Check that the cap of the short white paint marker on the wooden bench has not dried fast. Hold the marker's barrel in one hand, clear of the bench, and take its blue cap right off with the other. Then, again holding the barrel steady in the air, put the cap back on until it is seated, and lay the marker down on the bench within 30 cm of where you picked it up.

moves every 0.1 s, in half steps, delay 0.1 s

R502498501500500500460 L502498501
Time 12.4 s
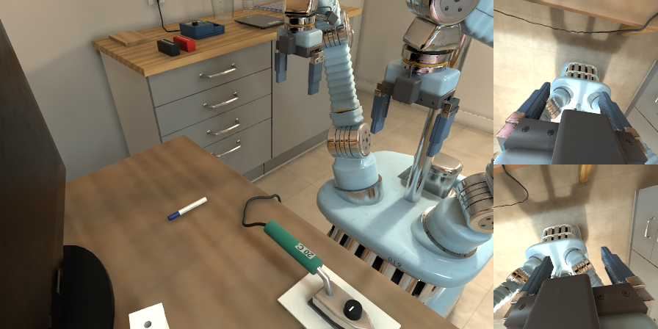C535 R527581441500600500436500577094e560563501 L566581376500600500436500577094e635562384

R488500484497500503460
R466504459491500510460
R445510435488500515462
R433514419485502519500
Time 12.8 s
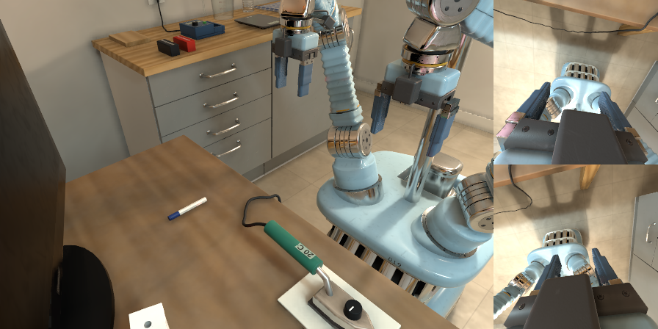C535 R521582433494600495436500577047e557563497 L566581376500600500436500577094e635562384

R429514412483502522500
R425514411481500524500
R425512409481500524500
R423512408482500522500
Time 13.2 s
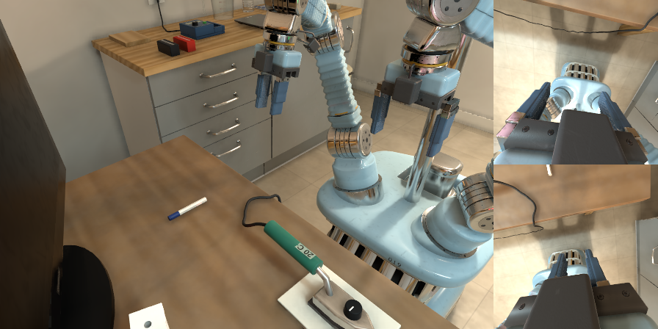C535 R505586415479596484437500578037e550564488 L566581376500600500436500577094e635562384

R425512411482500522500
R425514411482500522500
R426520413482500522500
R426528413482500520500
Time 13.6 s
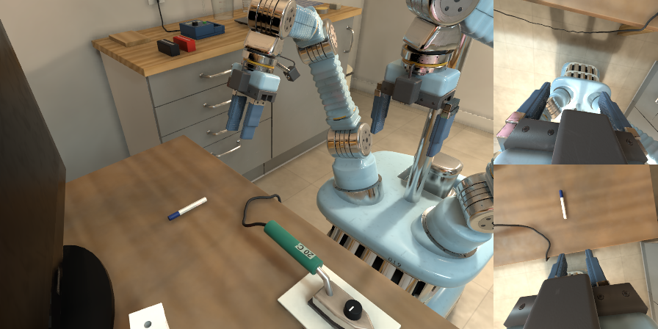C535 R489590396466590473437500578037e544567478 L566581376500600500436500577094e635562384

R429538420485500517500
R431550425488500515500
R436556433491500512500
R442560440493500511500
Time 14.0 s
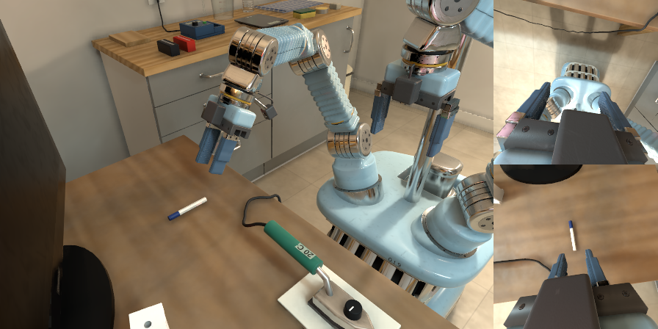C535 R474600381457584466437500578037e537571468 L566581376500600500436500577094e635562384

R453552452494500507500
R466540466495500505500
R479522480
R492508492
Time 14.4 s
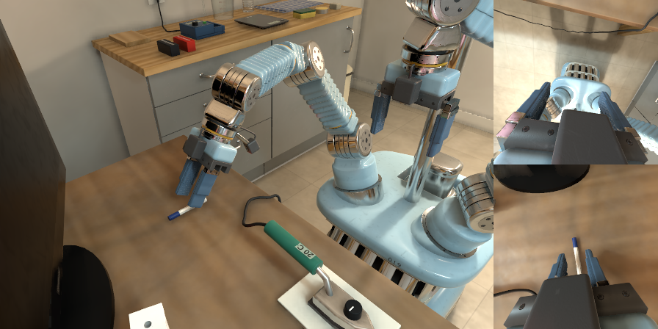C535 R466610373455581464437500578037e533575462 L566581376500600500436500577094e635562384

hold
hold
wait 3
R501494502
hold
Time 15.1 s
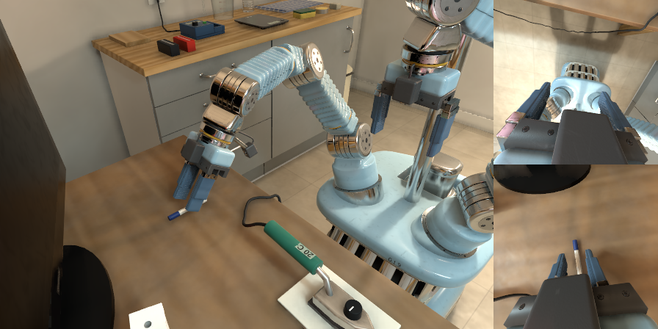C535 R466610372454581463437500578037e533575462 L566581376500600500436500577094e635562384

hold
R502496501
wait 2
R502502501
R502506501
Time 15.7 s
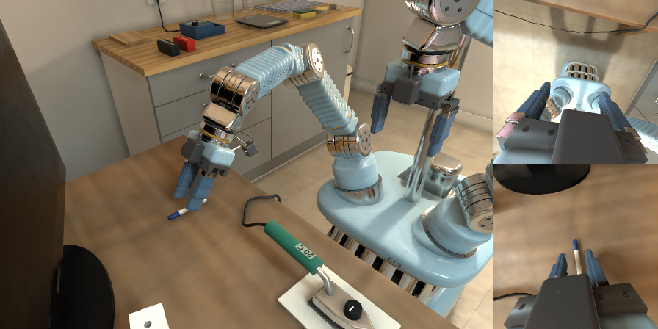C535 R466609373454581463437500578037e533575462 L566581376500600500436500577094e635562384

R499508502
R499508502
R500508500
R502506501499500502500
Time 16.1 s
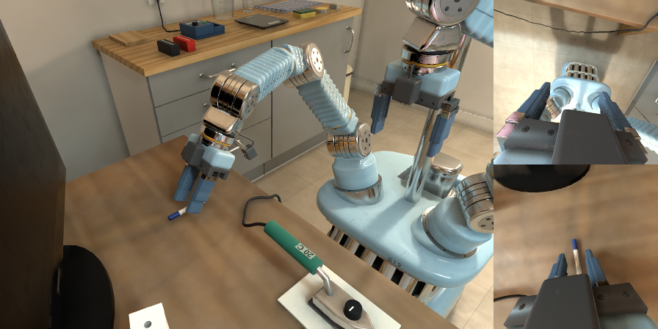C535 R466612373454581463437500578037e533575463 L566581376500600500436500577094e635562384

R502504501
R502504501
R502506501
R502498501
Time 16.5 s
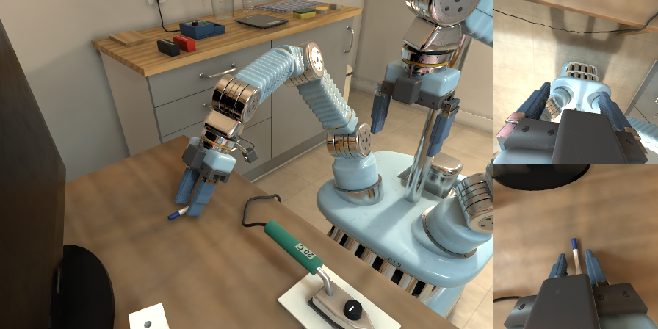C535 R466613373454580463437500578037e533575463 L566581376500600500436500577094e635562384

hold
hold
hold
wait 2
R500498500500500500463
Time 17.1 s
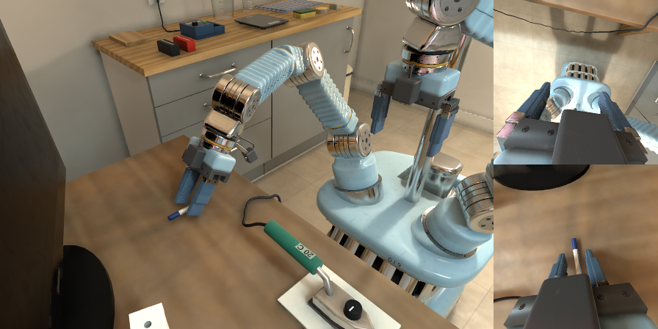C535 R466613373454581463437500578037e533575463 L566581376500600500436500577094e635562384

hold
hold
hold
hold
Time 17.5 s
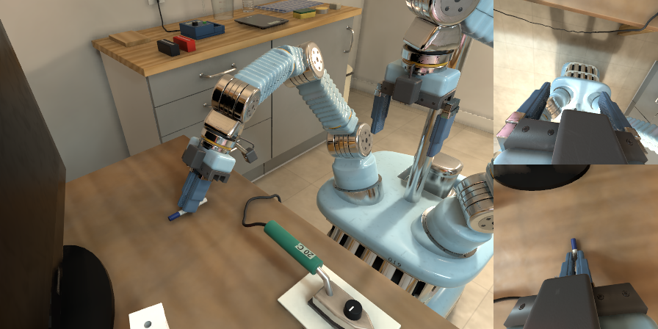C535 R466613372454581463437500578008e533575463 L566581376500600500436500577094e635562384

hold
hold
hold
R503472503 L485496496505496505460
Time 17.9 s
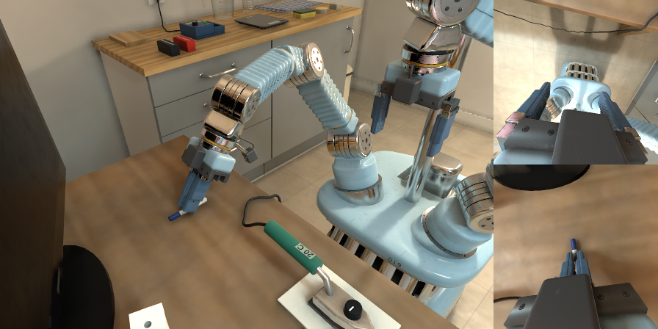C535 R466613372454581463437500578008e533575463 L566581376500600500436500577094e635562384

R503448503501496504500 L467496491509490511460
R505428504503488513500 L456494488514486516460
R505424505504480522500 L450494486515484521461
R505426504505476526500 L445494483515484521500
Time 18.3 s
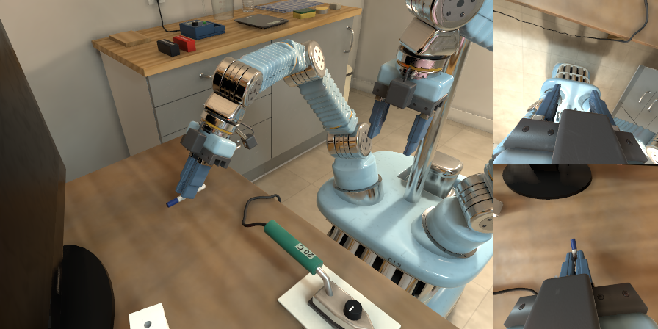C535 R466600373450577461432493573008e535573464 L557580373489599509430486571042e631563382

R505434504505476528500 L445492483515484521500
R503440503505476528500 L443492482517484521500
R505444504503474526500 L443492482516484523500
R506450500503474526500 L443494482517484521500
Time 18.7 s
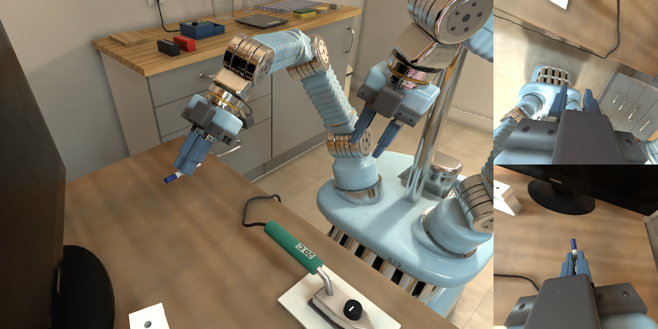C535 R467588374444568453422476558008e538571468 L545579369473595518426468559032e626565380

R510458501505476526500 L444492485517482521500
R513468497505476526500 L443490482517482521500
R516474496503474528500 L443490482516484523500
R518486495503474526500 L443490482516484523500
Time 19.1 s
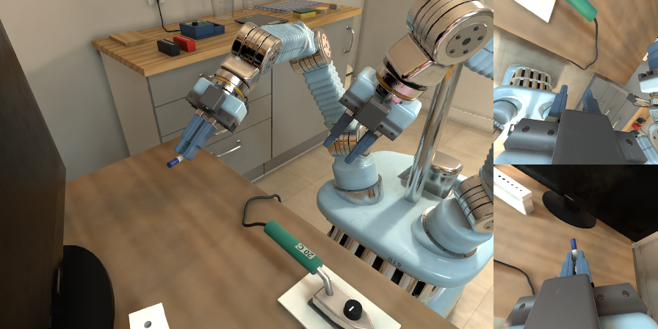C535 R469582373441560446420461545008e539569472 L534578366459588525425452547032e623566378

R520490495505474526500 L445490483517484521500
R521496493505476526500 L443490480517482521500
R521498493503476526500 L443490480515482521500
R522496494503474526500 L443490480517484521500
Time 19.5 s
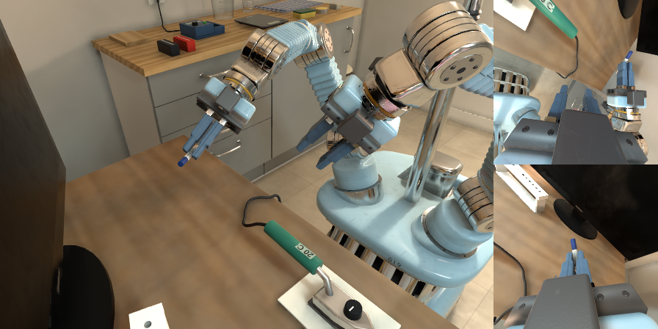C535 R473581371441549436423442527008e543567479 L520577361442576529429435529032e619568375

R522498494505474526500 L443490482516484523500
R523498492505474526500 L443490480516482523500
R522498494505476526500 L442492484517482521500
R522498494503476526500 L439496487515484521500
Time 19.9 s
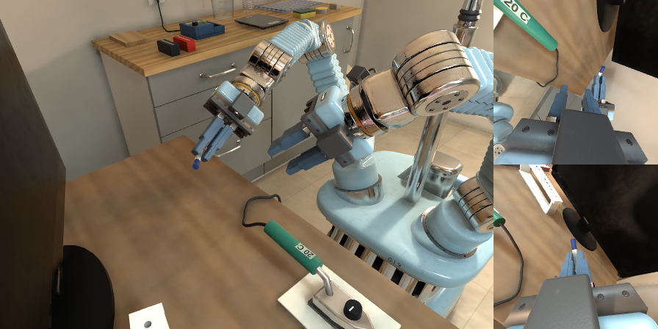C535 R478581370445541427432427510008e545566484 L508575357428563530438423512032e616570372

R523498492505474526500 L438500491515484523500
R522498494505476526500 L438506498515484521500
R520498495504478524500 L443512505514486518500
R518498495503482518500 L454512510509490513500
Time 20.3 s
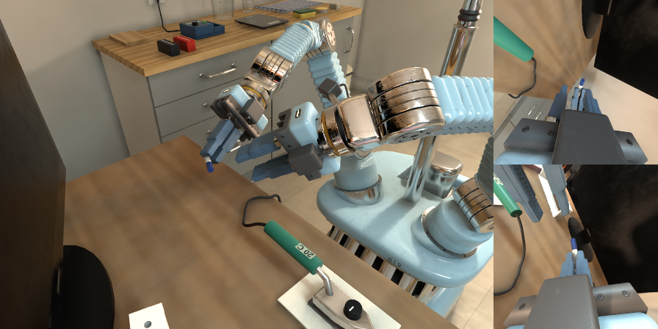C535 R482581368450534420445417498008e545566487 L496577356418550528447415498032e614571371

R514498495503486513500 L468510510506494510500
R509496498 L483504508
L497500503501498502500
hold
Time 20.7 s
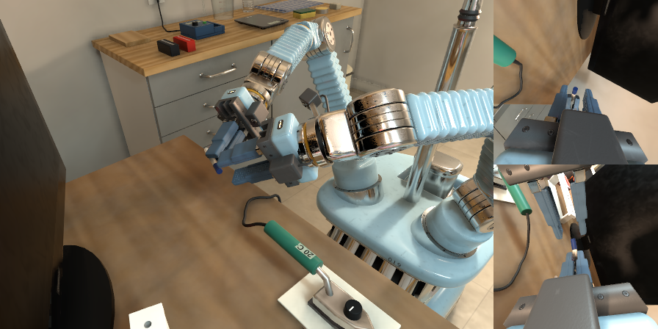C535 R484581367455532417452413493008e545566488 L490579357414544526452412493032e612572372

R502498501499500502500
R502498501
hold
hold
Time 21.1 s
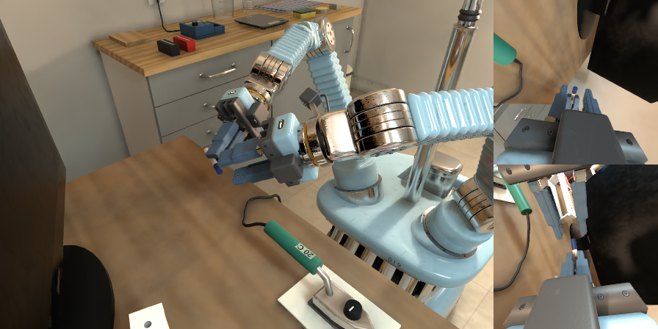C535 R484581367454531417452412493008e545566488 L490579357414544526453412492032e612572372

hold
L502496501
L502494501
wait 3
L491504504
L479510507498502499500
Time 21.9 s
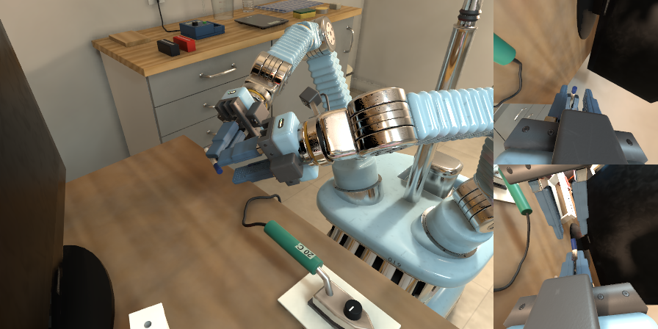C535 R484581367454531417452412493008e545566488 L490579357414544526453412492032e612572372

L473512509
L477510508
L481508507
L486506505
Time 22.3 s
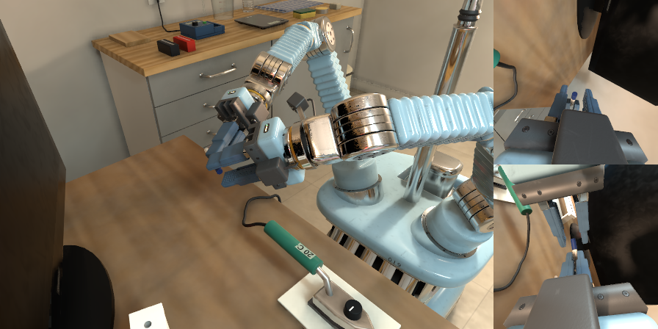C535 R484581367454531417452412493008e545566488 L484582359415545526452413494032e607574372

L489502503
L493500502
hold
hold
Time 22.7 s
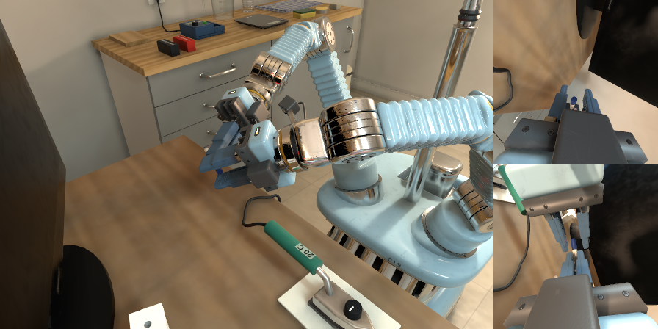C535 R484581367454531417452412493008e545566488 L482583360415545526452412494032e605575372

L502496501500500500468
hold
hold
hold
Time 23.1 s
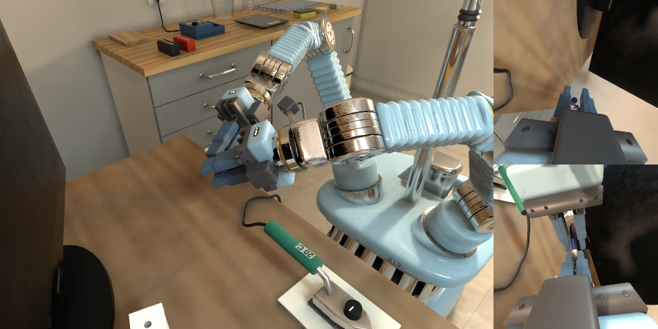C535 R483581367454531417452412493008e545566488 L482583360415545526452413494010e605575372

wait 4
L502496499
L506496493
L507494489
L509494484
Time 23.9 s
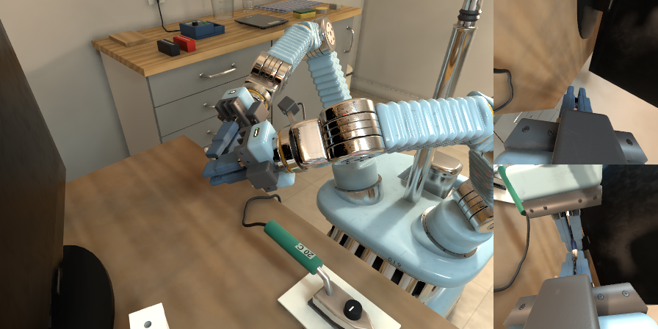C535 R484581367455531416453412493008e545566488 L482583359415545527452413494009e605575372

L511494474
L512492470
L512492472
L512494472
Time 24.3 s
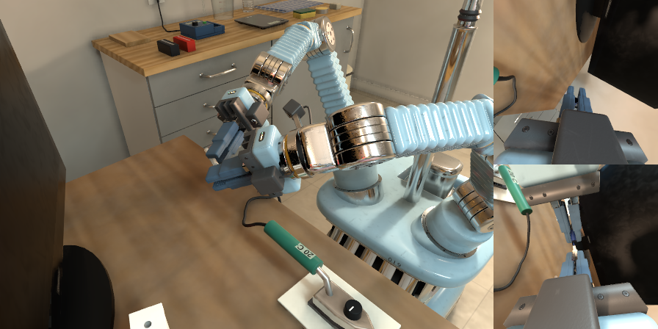C535 R484581367454532417452412493008e545566488 L484582354415545526452412494009e605576369

L510494478
L508496486
L505496491
hold
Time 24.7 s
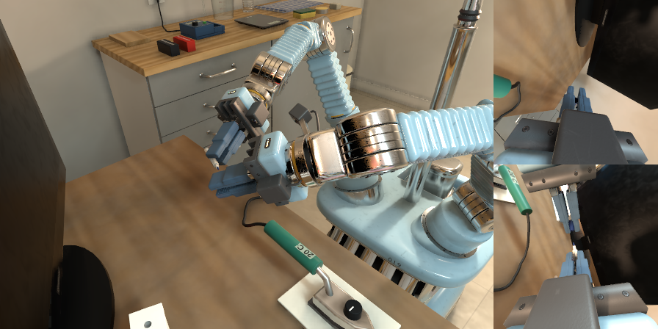C535 R484581367454531417452412493008e545566488 L485582350415545526452412493009e605577368

hold
hold
L499500512
L496500524
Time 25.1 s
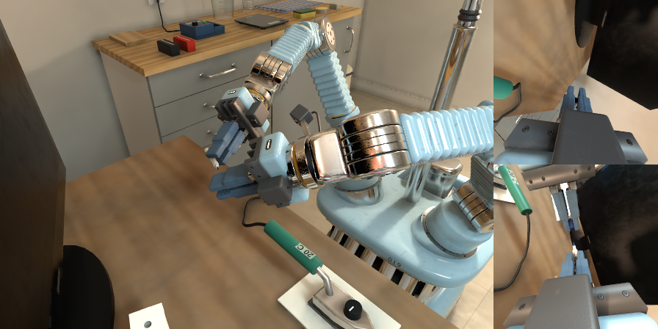C535 R484581367454531417452412493008e545566488 L485582350415545526452413493009e605577368

L494500529
L493500527
L493500525
L494500521
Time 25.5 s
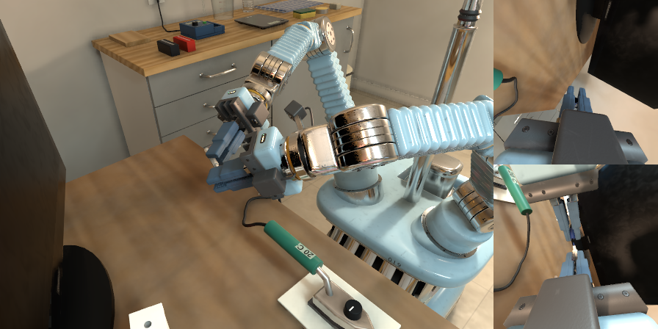C535 R484581367454531417452412493008e545566488 L484582355415545526452412494009e605576370

L498500516
L499498512
L497498512
L497498512
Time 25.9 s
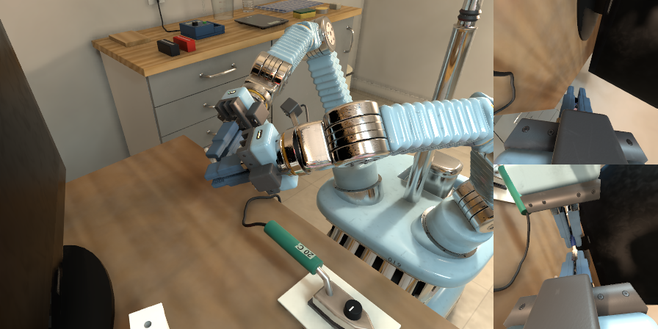C535 R484581367454531417452412493008e545566488 L482583358415545526452412493009e605575371

L496498514
L499498512
L498500514
L497498518
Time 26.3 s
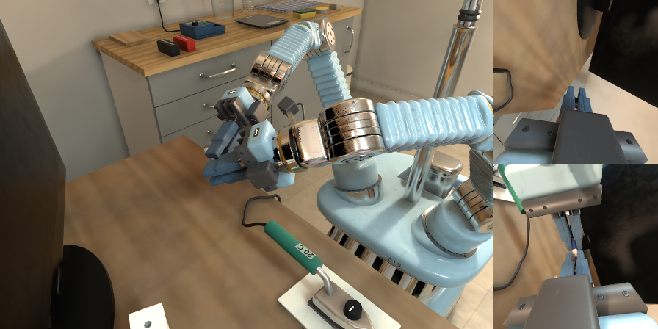C535 R483581368454532417452412493008e546566489 L482583360414545526452412493009e605575372

L497498518
L497498518
L498498514
L499498510
L503498505
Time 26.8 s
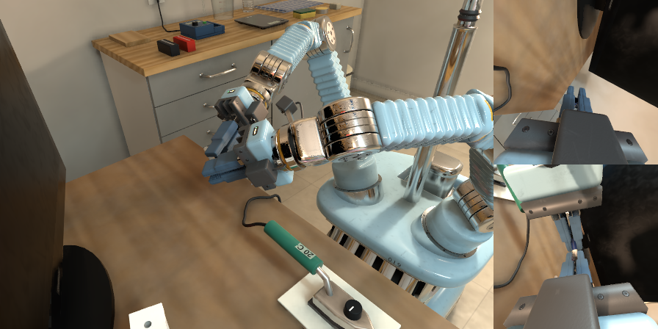C535 R483581369454532417452412493008e546566489 L481583361414545525452412493009e605575372

L504496499
L505496495
L505496495
L504496495
